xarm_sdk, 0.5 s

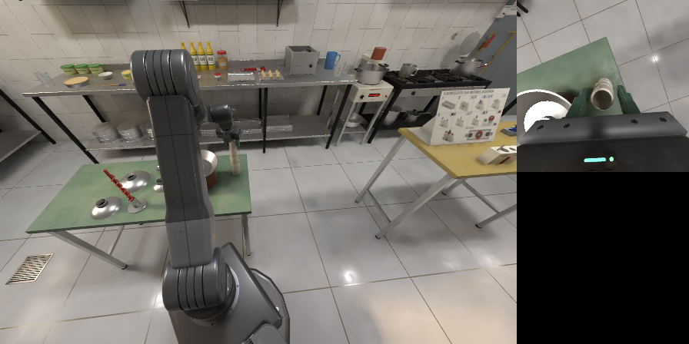R 554 -393 931, 21 -24 -95, -75 -66 0, 50. Base. Camera -105 -51 1484, 54 -42 -72, -61 -79 0
arm.set_servo_cartesian([554.3, -392.8, 931.3, -180.0, -18.5, -48.4])
arm.set_gripper_position(386)
base.move(0.0, 0.0, 0.0)

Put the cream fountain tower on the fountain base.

arm.set_servo_cartesian([554.4, -393.2, 932.2, -179.9, -18.5, -48.4])
arm.set_gripper_position(161)
base.move(0.2, 0.2, 0.0)
